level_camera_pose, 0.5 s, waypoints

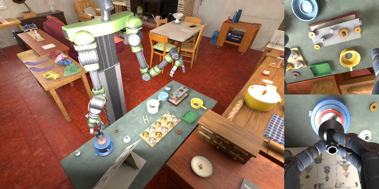R -336 875 614, 1 100 2, 53 -3 85, 9, tips 0 -15 145, 12 11 146, -12 11 146. L 325 808 1227, 0 100 0, 91 0 41, 126, tips 0 75 145, 12 -74 147, -12 -74 147. Base. Camera 1875, -2 66 75, 100 3 0
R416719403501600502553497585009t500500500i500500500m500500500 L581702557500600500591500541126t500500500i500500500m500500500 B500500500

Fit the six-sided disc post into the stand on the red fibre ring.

R416720403501600502553497585000t500504499i500496499m500494498
